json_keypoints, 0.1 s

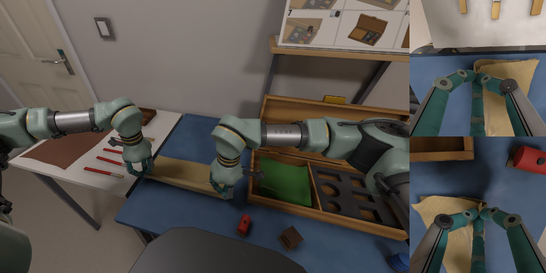R 408 40 49, 1 0 -100, -85 53 -1, 3, tips 0 -9 147, 9 7 147, -7 5 148. L 411 328 51, 0 0 -100, 88 47 1, 0, tips 0 6 147, 11 -6 148, -5 -3 149. Base. Head 15 40. Camera 108 24 526, 74 20 -65, 26 -97 0
{"right": {"points": [407.3, 40.0, 168.7, 418.2, 34.2, 48.8, 398.7, 46.6, 48.7], "thumb": [0.0, -8.5, 147.0], "index": [8.9, 6.6, 146.6], "middle": [-7.3, 5.5, 147.8]}, "left": {"points": [410.2, 327.2, 170.9, 419.6, 332.4, 51.0, 401.8, 322.9, 50.8], "thumb": [0.0, 5.8, 147.4], "index": [11.1, -6.1, 147.7], "middle": [-4.7, -3.3, 148.6]}, "base": [0.0, 0.0, 0.000], "head": [0.261, 0.697]}

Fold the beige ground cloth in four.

{"right": {"points": [371.4, 39.5, 150.6, 384.2, 31.4, 30.6, 358.5, 47.6, 30.6], "thumb": [0.0, 8.8, 137.0], "index": [-10.6, -5.9, 132.1], "middle": [14.8, -8.5, 131.1]}, "left": {"points": [374.0, 328.5, 152.4, 390.6, 337.7, 32.5, 357.6, 320.2, 32.4], "thumb": [0.0, -12.4, 136.2], "index": [-12.9, 6.9, 131.7], "middle": [19.3, 10.7, 129.6]}, "base": [0.0, -0.1, 0.000]}
